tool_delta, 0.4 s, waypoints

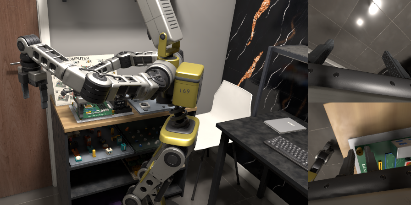R -354 753 1433, 0 100 0, -49 0 87, 23. L -407 466 976, 0 100 0, 78 0 -62, 110. Base. Camera 798, 3 41 91, 100 -7 0

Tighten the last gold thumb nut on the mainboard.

R500500500500500500488 L500500500500500501500 B500500500
